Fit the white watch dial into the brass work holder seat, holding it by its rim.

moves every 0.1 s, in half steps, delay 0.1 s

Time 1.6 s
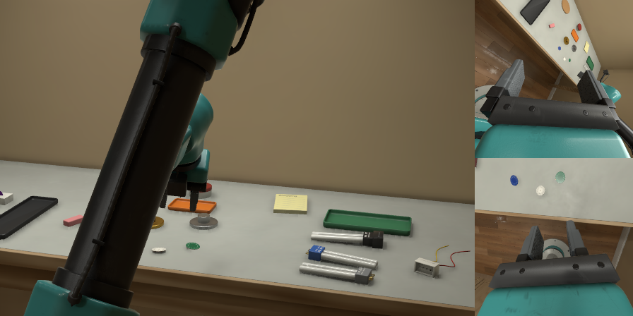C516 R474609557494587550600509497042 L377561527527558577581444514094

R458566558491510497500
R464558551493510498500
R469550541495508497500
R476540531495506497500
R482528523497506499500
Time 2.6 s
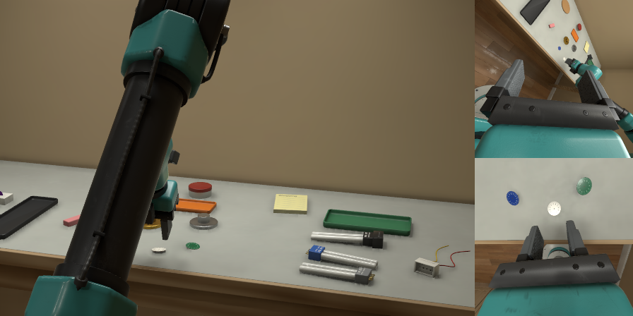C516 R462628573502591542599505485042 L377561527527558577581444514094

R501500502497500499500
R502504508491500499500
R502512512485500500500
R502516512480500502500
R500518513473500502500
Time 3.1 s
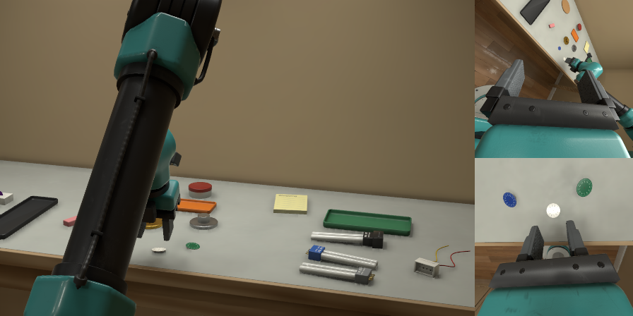C516 R463630575502594535599504485042 L377561527527558577581444514094

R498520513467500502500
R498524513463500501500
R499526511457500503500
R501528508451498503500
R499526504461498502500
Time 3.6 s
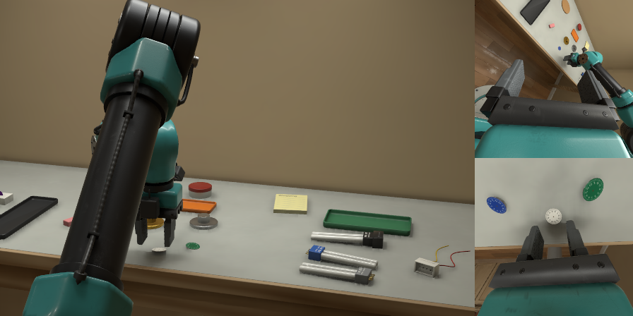C516 R463636579499600501599501484042 L377561527527558577581444514094

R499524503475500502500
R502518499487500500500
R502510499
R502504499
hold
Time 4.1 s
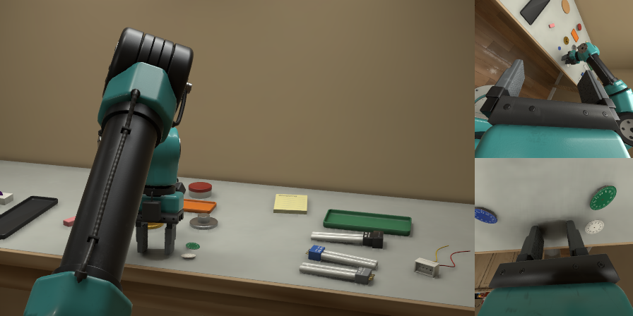C516 R463641579498599484599500485042 L377561527527558577581444514094

R500502500
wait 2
R504484499
R513466496500502500500
R532460488500506500500
R550470478498510501500
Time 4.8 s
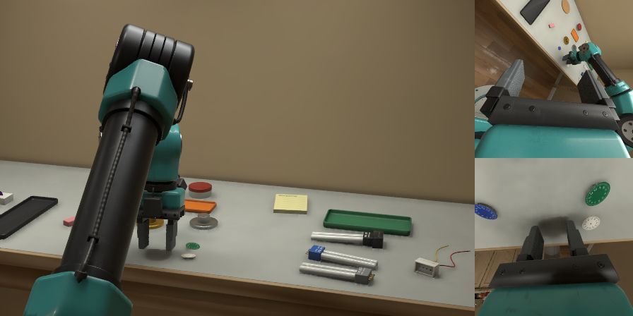C516 R464637579498599485599500484042 L377561527527558577581444514094

R559494473498510501500
R555520474500508500500
R537532484500506500500
R518534492
R506526498
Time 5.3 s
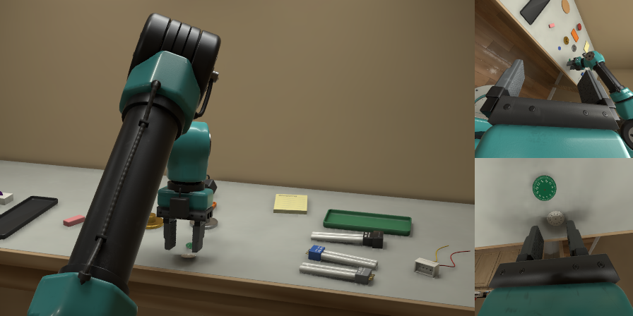C516 R477637573496599484597500476042 L377561527527558577581444514094

R502512499
hold
R500502500
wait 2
R500502500500500500481
hold
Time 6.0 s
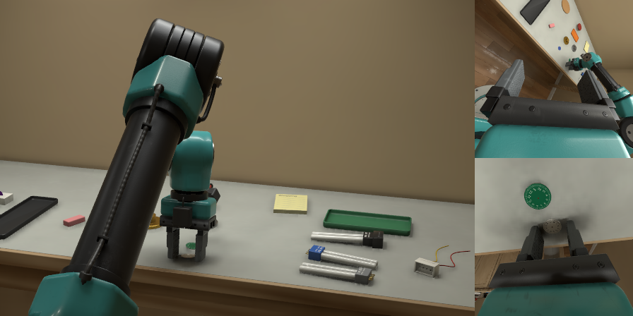C516 R478641572496599485597500476042 L377561527527558577581444514094

hold
hold
hold
hold
R500502500500500500496
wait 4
R500492500502500499505
R499480503504504499500
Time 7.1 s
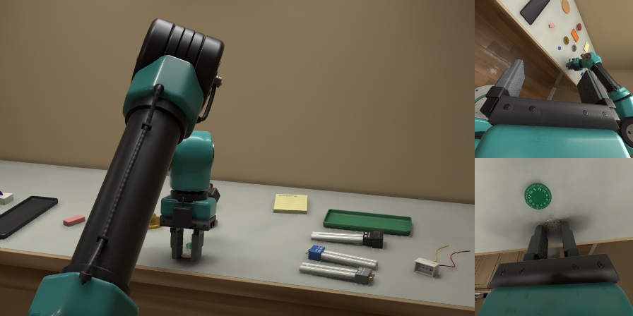C516 R478641572496599485597500476026 L377561527527558577581444514094

R495472510510520497500
R492470515517534495500
R490470520526546496500
R487472525530554497500
R486476530534556500500
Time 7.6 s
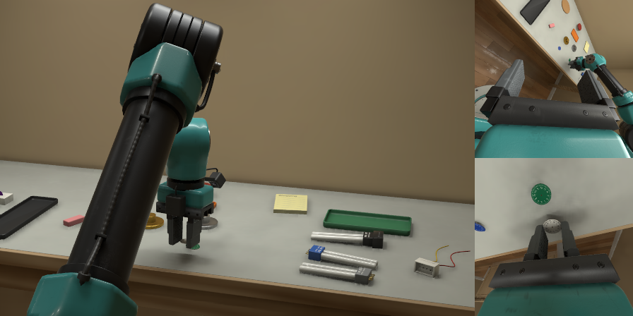C516 R476634576497600499589502454026 L377561527527558577581444514094

R483478533535556504500
R481482538532556507500
R477484541530556509500
R477486545523558514500
R476488550519560519500
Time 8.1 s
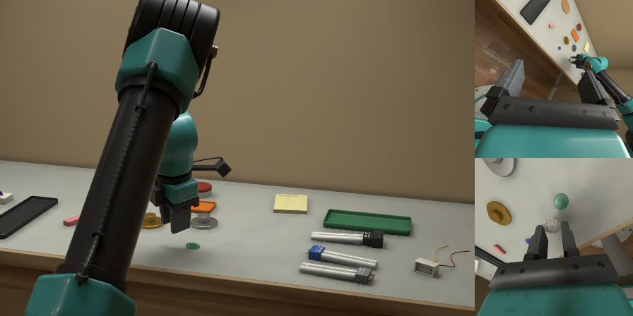C516 R471628585501596529553524419026 L377561527527558577581444514094

R473492555509562520500
R472494555496562520500
R471498553487562519500
R473500553481560519500
R470500552478558516500
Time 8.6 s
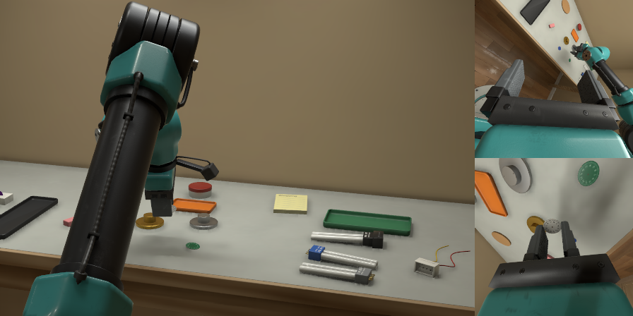C516 R464626599502595531494531405026 L377561527527558577581444514094

R472502549475556512500
R475506541478552509500
R480508536481548506500
R480506536485546505500
R483508533489544504500
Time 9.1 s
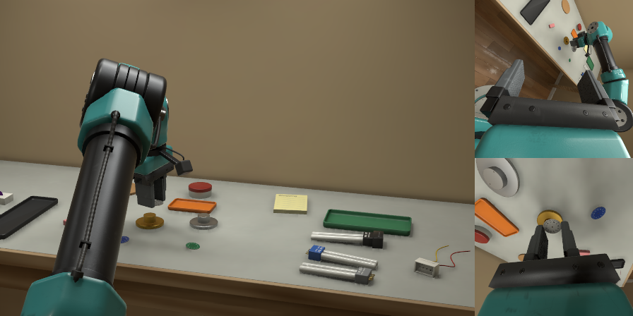C516 R457627612502600509445508417026 L377561527527558577581444514094

R486506528494540502500
R490506520498530501500
R492504515500522500500
R497504509500514500500
hold
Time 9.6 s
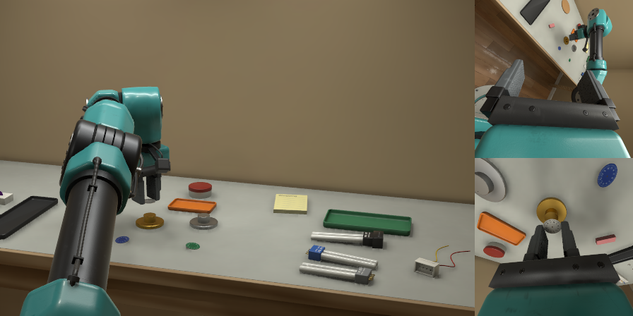C516 R454628619501600503420503440026 L377561527527558577581444514094

R501500502502502499500
R500500500
R500498500500500500500
hold
R500502500
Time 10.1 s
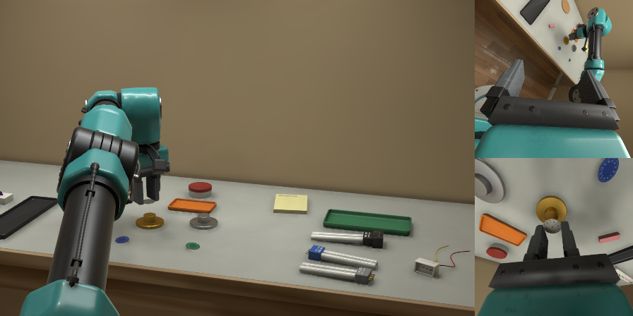C516 R453628619501600503419503442026 L377561527527558577581444514094

hold
R500502500
R501510502
R501520504
R503526503499500498500
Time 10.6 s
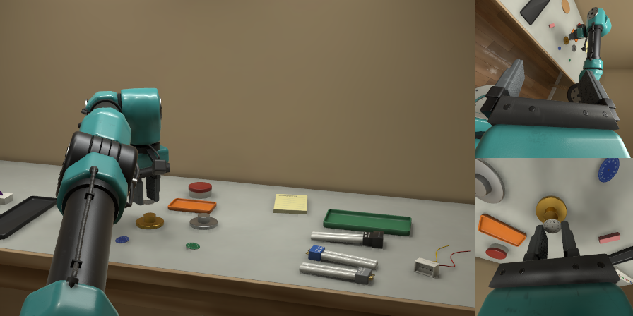C516 R454629619501600503419503442026 L377561527527558577581444514094

R503522503
R501518504
R501512502
R500508500
hold
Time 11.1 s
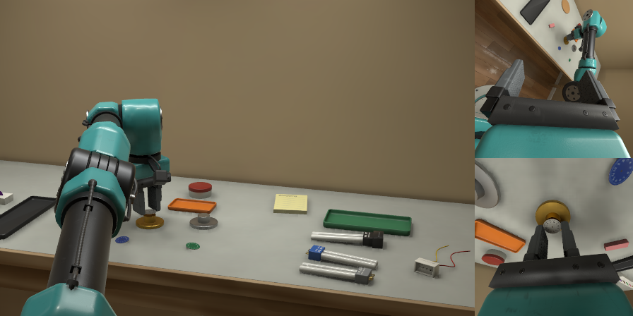C516 R454635620502600503419503442026 L377561527527558577581444514094

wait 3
R500502500
hold
R501502502
R501502502
hold
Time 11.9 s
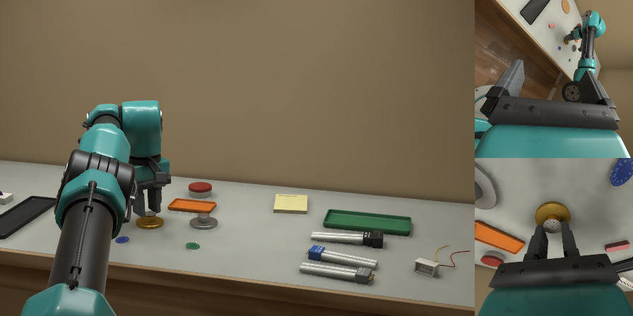C516 R454635620502600503419503442026 L377561527527558577581444514094

R498502501
hold
hold
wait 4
R500502500500498500508
hold
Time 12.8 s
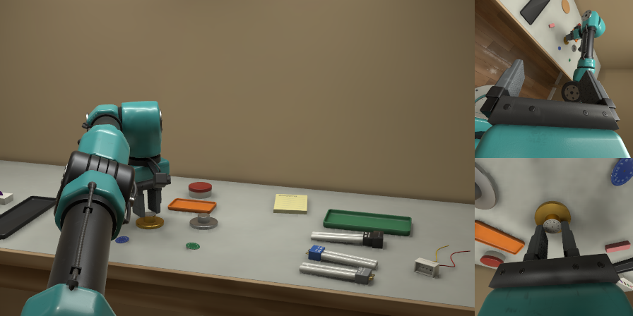C516 R454636620502600503419504442026 L377561527527558577581444514094

R500502500
R500502500
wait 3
R500502500500500500510
R500502500500500500509
hold
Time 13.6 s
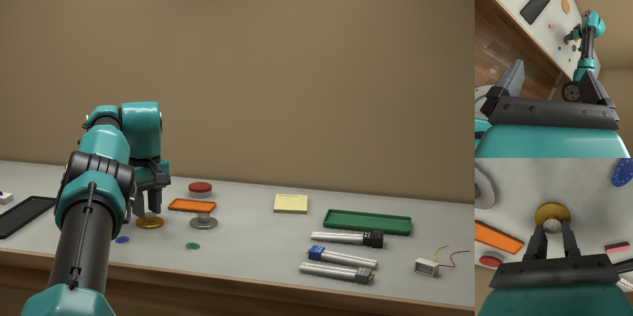C516 R454636620502600503419503441033 L377561527527558577581444514094

hold
R501492502502500499535
R501476502504500501500
R500466500508502499500
R501468496513500500500
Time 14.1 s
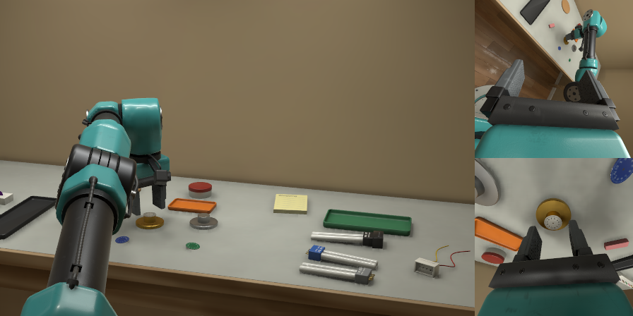C516 R454633621502600505419505442053 L377561527527558577581444514094

R499468492515500501500
R499468490517500501500
R499460484523500501500
R502452479528500502500
R503446470530500503500
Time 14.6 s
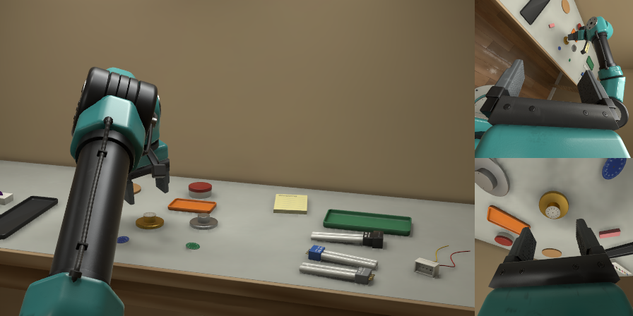C516 R454624617502597522419514443070 L377561527527558577581444514094

R501446464530500503500
R500454462525498500500
R500464466519498500500
R499474477513500502500
R500484485509500501500
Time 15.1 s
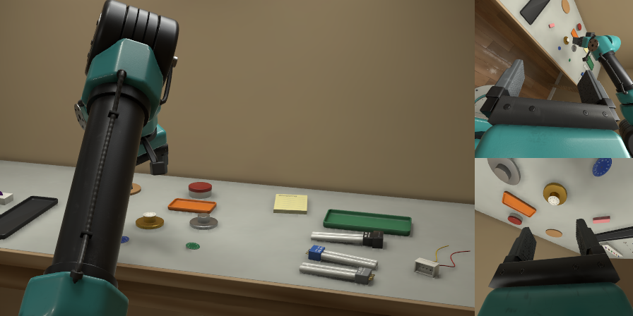C516 R454611608500590544419526448070 L377561527527558577581444514094

R499494492
hold
hold
hold
hold
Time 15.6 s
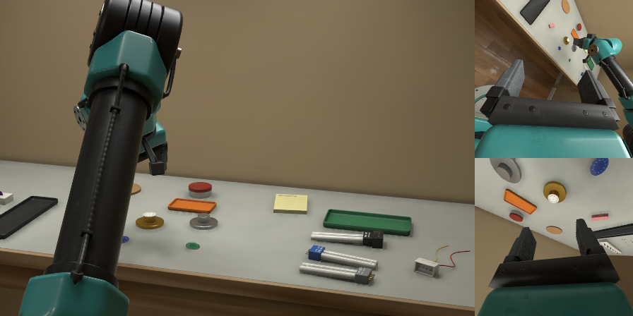C516 R454610607500588547419527448070 L377561527527558577581444514094

hold
hold
hold
hold
hold
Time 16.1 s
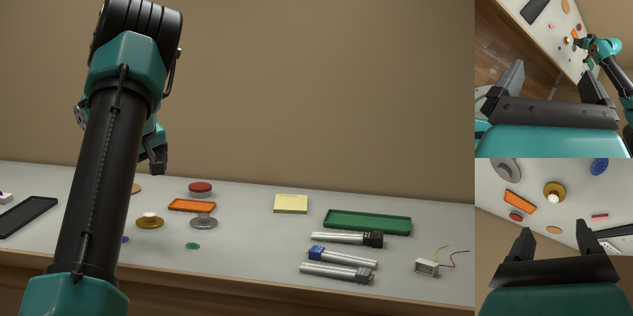C516 R454610607500588547419527448070 L377561527527558577581444514094

done
